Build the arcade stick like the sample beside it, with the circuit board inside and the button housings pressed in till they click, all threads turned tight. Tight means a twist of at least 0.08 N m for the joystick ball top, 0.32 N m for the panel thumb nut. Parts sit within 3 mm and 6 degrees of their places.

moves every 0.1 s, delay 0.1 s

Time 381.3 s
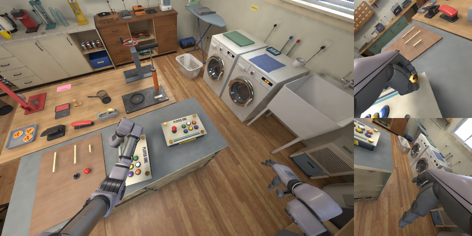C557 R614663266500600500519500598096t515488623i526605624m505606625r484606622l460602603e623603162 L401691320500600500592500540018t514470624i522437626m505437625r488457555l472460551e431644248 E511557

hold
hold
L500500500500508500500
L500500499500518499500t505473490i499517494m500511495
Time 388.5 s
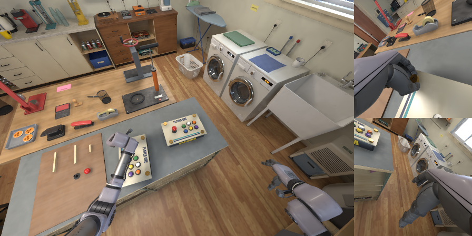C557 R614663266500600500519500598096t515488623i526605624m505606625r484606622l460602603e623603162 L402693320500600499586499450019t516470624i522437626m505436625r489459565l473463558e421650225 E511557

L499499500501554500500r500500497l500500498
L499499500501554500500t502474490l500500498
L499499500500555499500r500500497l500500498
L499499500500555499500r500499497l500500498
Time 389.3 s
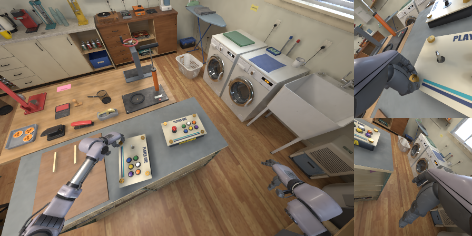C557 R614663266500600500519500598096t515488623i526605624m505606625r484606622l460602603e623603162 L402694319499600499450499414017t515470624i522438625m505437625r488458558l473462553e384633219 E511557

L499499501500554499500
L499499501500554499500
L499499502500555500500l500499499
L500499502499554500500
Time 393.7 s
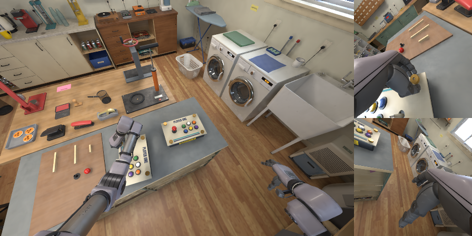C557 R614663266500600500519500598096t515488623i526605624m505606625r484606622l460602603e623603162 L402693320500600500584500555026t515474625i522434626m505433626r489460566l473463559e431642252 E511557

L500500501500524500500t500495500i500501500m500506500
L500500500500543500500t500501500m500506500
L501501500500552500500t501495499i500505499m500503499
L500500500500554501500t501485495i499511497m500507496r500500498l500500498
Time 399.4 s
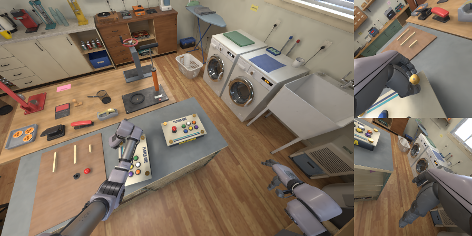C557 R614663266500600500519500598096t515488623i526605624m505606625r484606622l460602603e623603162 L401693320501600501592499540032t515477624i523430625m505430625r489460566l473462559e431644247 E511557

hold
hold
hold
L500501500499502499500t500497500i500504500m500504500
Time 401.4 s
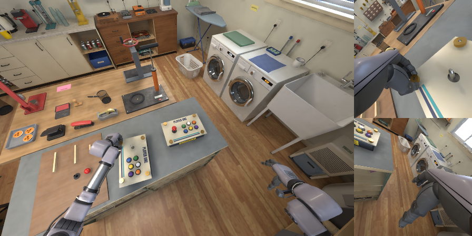C557 R614663266500600500519500598096t515488623i526605624m505606625r484606622l460602603e623603162 L401693319499600499506499400017t514470624i522437626m505439625r488459559l473462554e396642214 E511557

L500500500500554499500
L499500500499553499500t505473490r500499499l500499498
L499500500499554499500
L499499500500554499500
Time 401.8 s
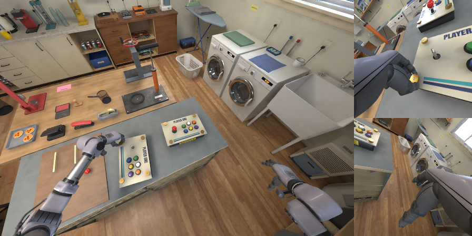C557 R614663266500600500519500598096t515488623i526605624m505606625r484606622l460602603e623603162 L401694319499600500434499425017t514470624i522437626m505439625r488459557l473461552e383631223 E511557

L500500500500554500500
L500500500499555500500
L500500500499554500500
L499500500499555501500
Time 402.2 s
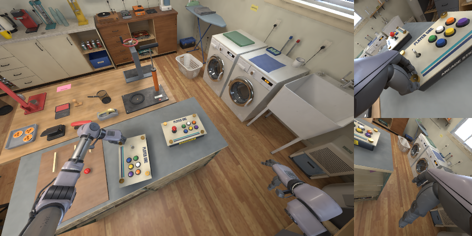C557 R614663266500600500519500598096t515488623i526605624m505606625r484606622l460602603e623603162 L401693320500600501400500493017t515470624i522437626m505440625r488458556l472461551e391630243 E511557

L500499499498550501500
L500499499498532501500t502474490i498519493m500511495r500499499l500499500
L500499499498514501500
hold
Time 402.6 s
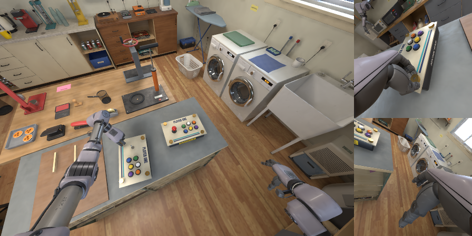C557 R614663267500600500519500598096t515488623i526605624m505606625r484606622l460602603e623603162 L402693320501600501417501556017t516470624i522436626m505440625r488458556l472460551e406627262 E511557

L500499500499500501500
Lt503479493i499513496m500508497
L499499500500499501500t501493498i500505499m500503499
L499499500500498500500t500501500i500499500m500499500
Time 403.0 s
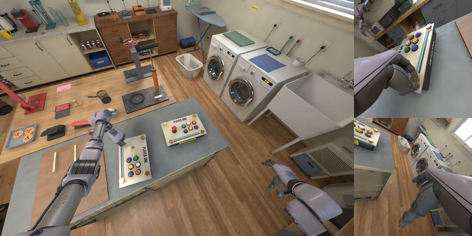C557 R614663266500600500519500598096t515488623i526605624m505606625r484606622l460602603e623603162 L402693320501600500418501558017t514470624i522437626m505439625r488457555l472460551e407627264 E511557

L499499500500497500500
L499499500500493500500i500499500
L499499500500476501500t500501500m500500499
L499500500500456501500t500503500i500497500m500498500
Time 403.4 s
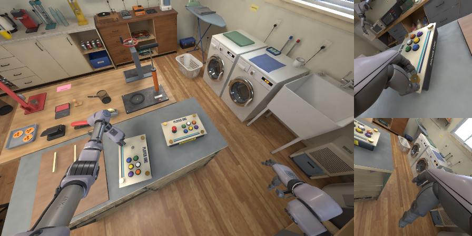C557 R614663267500600500519500598096t515488623i526605624m505606625r484606622l460602603e623603162 L402693320500600500413500550021t514472624i522435626m505437625r488457555l472460551e403628259 E511557

L499500499500445500500t500506500i501494499m500493500r500501503l500501502
L500499499501444499500t501504500i501494499m500493500r500503506l501502505
L501499499501444498500i500497499m500494499r500502507l501503506
L501500499501444499500i500501500m500498500r500502506l500502505
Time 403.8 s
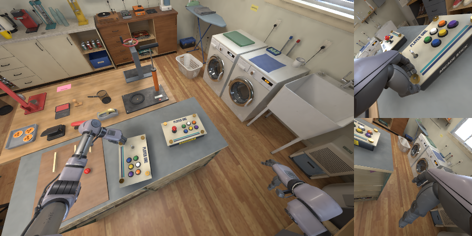C557 R614663267500600500519500598096t515488623i526605624m505606625r484606622l460602603e623603162 L401693320498600499401498485031t514477624i523429625m505431625r488458558l472461553e390631242 E511557

L501500500501444499500t500499500m500501500r500501505l500500504
L501500500502445499500i500501500
L502500500502445499500r500500502l500500502
L502500500501447500500
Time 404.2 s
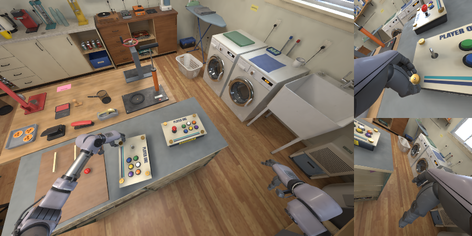C557 R614663266500600500519500598096t515488623i526605624m505606625r484606622l460602603e623603162 L401693319499600498442498418031t515476624i523430625m505430625r489460565l473462559e383632221 E511557

L501500501501445500500
L500501501501445501500
L501501500501460501500
L501500500501482501500
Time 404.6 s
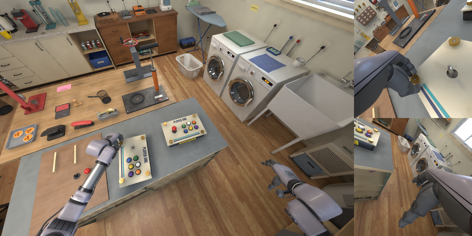C557 R614663266500600500519500598096t515488623i526605624m505606625r484606622l460602603e623603162 L401693319501600499524499403031t515476624i523430625m505430625r489460566l473463560e401645214 E511557

hold
hold
L501501500500502500500t500499500
L500501500500503500500t500496500i500504500m500504500
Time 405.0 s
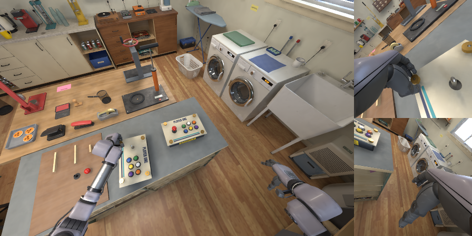C557 R614663266500600500519500598096t515488623i526605624m505606625r484606622l460602603e623603162 L401693319500600500531500405031t515476624i523430625m505430625r489460566l473463560e402645214 E511557

L500500500500504501500t500495500
L500500500500508501500t500495500i500504500m500505500
L500500500500525500500t500495500i500504500m500505500
L499500500500543500500t500501500i500504500m500505500
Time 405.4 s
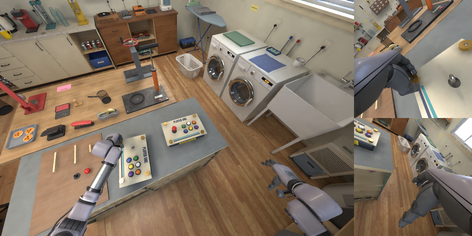C557 R615663266500600500519500598096t515488623i526605624m505606625r484606622l460602603e623603162 L402693319500600500524500403023t515472625i522434625m505434625r489460566l473463560e401644214 E511557

L499500500500551500500i500505500m500499500
L500500500500553499500t500493498i500503499m500502499
L500500500499554499500t501481494i499507497m500506497r500500498l500500498
L499499500499553500500t502471490i499510496m500512495r500500497
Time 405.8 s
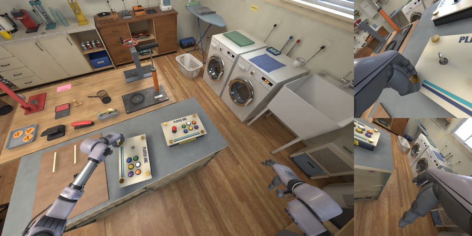C557 R614663266500600500519500598096t515488623i526605624m505606625r484606622l460602603e623603162 L402694319499600500458499409022t515473625i522437626m505436625r489460566l473463560e386634218 E511557

L499499501500554499500t502471489i499513496m500513495l500500497
L500499501500555499500r500500497
L500499502500557499500t502474490r500500497l500500498
L500499502499556500500m500513494l500500498
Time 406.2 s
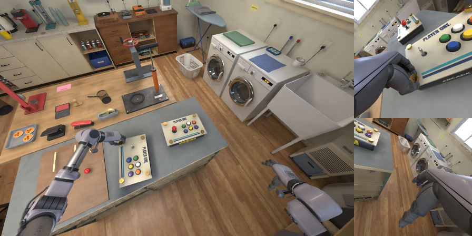C557 R614663266500600500519500598096t515488623i526605624m505606625r484606622l460602603e623603162 L401694319499600500407499464018t516469624i522436625m505437625r489460563l473463557e386630235 E511557

L500499502499555500500t501474490r500500497l500500498
L501499501499554500500
L502498500499538500500r500499497l500499498
L502498500499516500500
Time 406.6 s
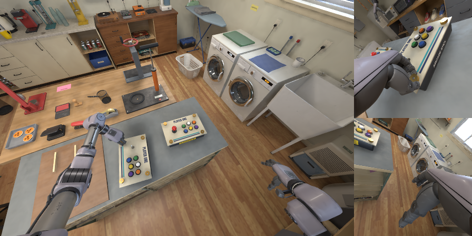C557 R614663266500600500519500598096t515488623i526605624m505606625r484606622l460602603e623603162 L401694319500600501409500542018t516469624i522436625m505436625r489460559l473463555e403628258 E511557

hold
Lr500499499l500499498
Lt501477492i499510497m500511495
L502499501t500490497i500504499m500505498l500500499
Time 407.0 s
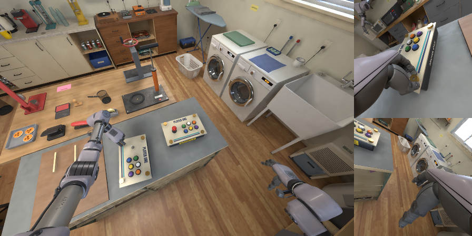C557 R614663266500600500519500598096t515488623i526605624m505606625r484606622l460602603e623603162 L401693319501600500416500554018t515469624i522437625m505437625r488459557l473461552e406627262 E511557

L502499501500499501500t500501500i500499500m500499500r500501501l500501501
L501498501500497500500
L501498501500496500500i500499500m500499500
L500498501500480500500t500499500i500499500m500499500
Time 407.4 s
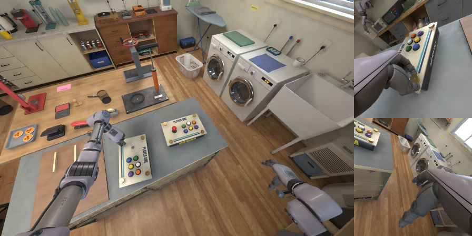C557 R614663266500600500519500598096t515488623i526605624m505606625r484606622l460602603e623603162 L401693319500600500414500552022t515472624i522435625m505435625r488459558l473462553e406627262 E511557

L500500501500460500500t500501500i500498500m500498500
L499500499500448500500t500505500i500495500m500495500r500500501l500500502
L500499499500446499500t500505500i500495500r500500505l500500504
L501499499501445499500t500503500r500501506l500501505
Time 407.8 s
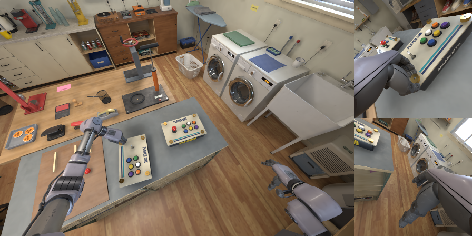C557 R614663267500600500519500598096t515488623i526605624m505606625r484606622l460602603e623603162 L401693320499600499400499498028t515475625i522431626m505432625r488459558l473462554e395630248 E511557

L501500499501444499500i500500499r500501506l500500504
L501500499501445499500i500501500r500500504l500500503
L501500500501446499500
L501500500501446500500i500501500
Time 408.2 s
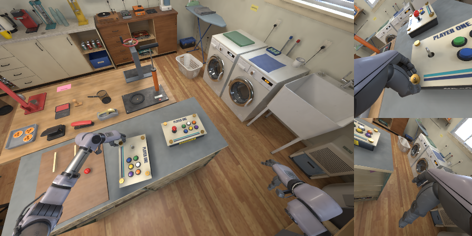C557 R614663266500600500519500598096t515488623i526605624m505606625r484606622l460602603e623603162 L401693319500600498439498421032t515476625i523429625m505430625r489460565l473462559e383631222 E511557

L502500500501446500500
L501500500502445500500
L501500501501445501500
L500500500500445501500
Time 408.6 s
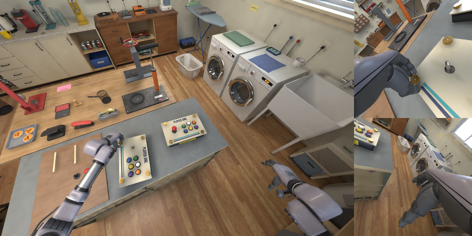C557 R614663266500600500519500598096t515488623i526605624m505606625r484606622l460602603e623603162 L401693319501600499512499401031t515476625i522431625m505430625r489460566l473462559e397642214 E511557

L500500501500443501500
L499501500500445502500
L501500501500445502500
L501500500500444501500
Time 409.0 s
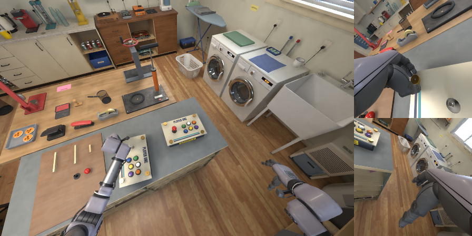C557 R614663266500600500519500598096t515488623i526605624m505606625r484606622l460602603e623603162 L401693319501600500573499432031t515476625i522431625m505430625r489460566l473462559e413649219 E511557

L500500500500444501500
L500500500499443501500
L501499501499445501500
L501499501500444503500
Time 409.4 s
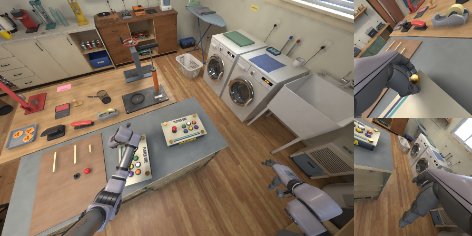C557 R614663266500600500519500598096t515488623i526605624m505606625r484606622l460602603e623603162 L401693320501600501600499505031t515476625i522431625m505430625r489460566l473462559e428649236 E511557

L501500500502444506500
L501500499502461506500
L500500499500482504500
hold
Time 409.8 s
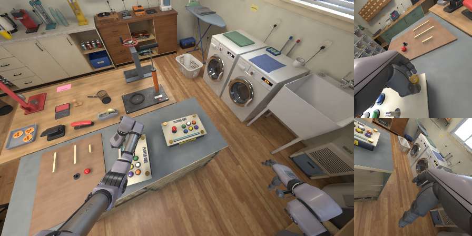C557 R614663267500600500519500598096t515488623i526605624m505606625r484606622l460602603e623603162 L401693320494600502576503565031t515476625i522431625m505430625r489460566l473462559e433641254 E511557

hold
L501499500500502500500t500499500m500501500
L501499500500504500500t500495500i500503500m500504500
L500500500500504500500i500504500m500505500
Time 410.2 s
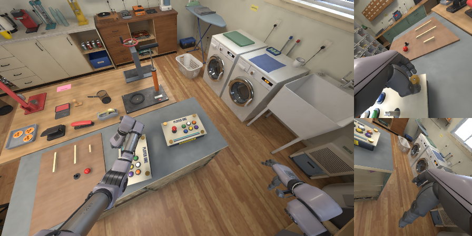C557 R614663266500600500519500598096t515488623i526605624m505606625r484606622l460602603e623603162 L402693320493600502577504564029t515475625i522431625m505431625r489460566l473462559e433641254 E511557

L500500500500507500500t500495500m500505500
L500500500500522500500t500495500i500504500m500505500
L500501499500537500500t500500499i500504500m500501500
L500501499500545500500i500504500
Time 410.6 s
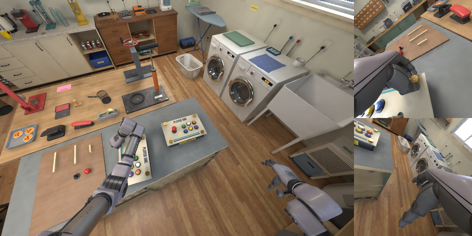C557 R614663267500600500519500598096t515488623i526605624m505606625r484606622l460602603e623603162 L401693320494600503589504545021t515471625i522435625m505435626r489460566l473462559e433643250 E511557

L500500500500547500500i500502500m500499499
L500500500501548500500t501479494i499508497m500510496r500500499l500500499
L500500499501547500500t504460483i499517493m500519491r500500497l500500497
L500499499501547500500t507450471i498525488m500525487
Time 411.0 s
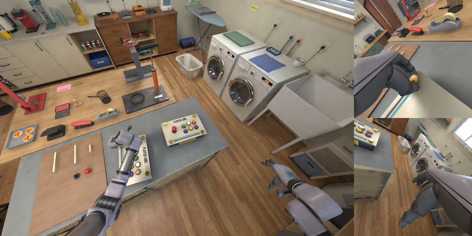C557 R614663266500600500519500598096t515488623i526605624m505606625r484606622l460602603e623603162 L402693320497600506598504479019t516471624i522437625m505437625r489460565l473462559e428650232 E511557

L499499500500548500500r500500497
L499499500500547500500t506453472i498525489r500500497l500500498
L499499501501545499500l500500498
L499499501501537499500r500500497l500500498
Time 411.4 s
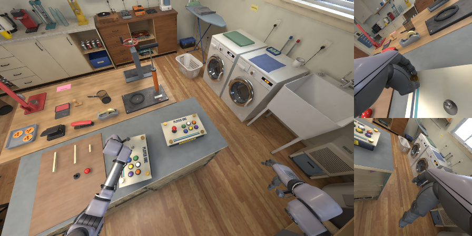C557 R614663266500600500519500598096t515488623i526605624m505606625r484606622l460602603e623603162 L402693319501600506563504422016t516468624i522437625m505437624r489460561l473462556e414650216 E511557

L499499501501527499500r500499497l500499498
L499499501501521500500
L499499502500519500500r500499498l500499498
L499499502500519499500
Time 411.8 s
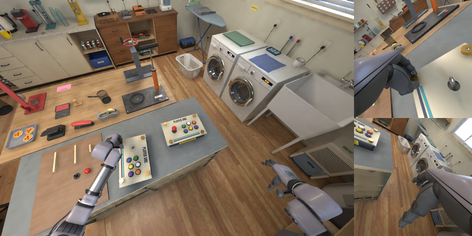C557 R614663266500600500519500598096t515488623i526605624m505606625r484606622l460602603e623603162 L402693319504600505528504404016t515468624i522437625m505437625r488459558l473461553e401644211 E511557

L499499502500519499500r500499498l500499498
L499499502501519499500
L499499502501519500500
L499499502500519500500
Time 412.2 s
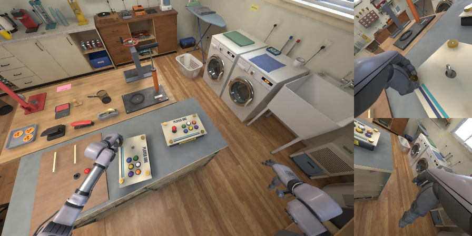C557 R614663266500600500519500598096t515488623i526605624m505606625r484606622l460602603e623603162 L402693319506600504501504400016t515468624i522437625m505437624r488458556l472460551e392640212 E511557

L499499502500519500500
L499499502500518499500
L499499502500519499500
L500499502500519499500
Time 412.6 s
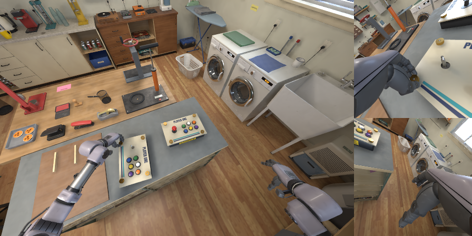C557 R614663266500600500519500598096t515488623i526605624m505606625r484606622l460602603e623603162 L402693319507600502471504405016t515468624i522437625m505437624r488458556l472460551e384634215 E511557

L500499502500519500500
L500499502500519500500
L500499502500519499500
L500499502500519499500
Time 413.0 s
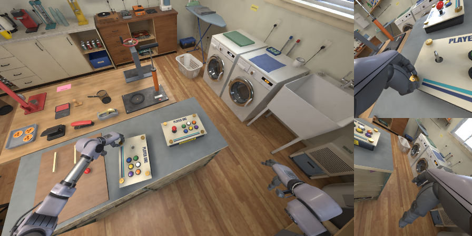C557 R614663266500600500519500598096t515488623i526605624m505606625r484606622l460602603e623603162 L402693319506600500448503415016t515468624i522437625m505437624r488458556l472460551e382631219 E511557

L500499503500519499500
L500499503500519500500
L500499502500519500500
L500499502500519500500
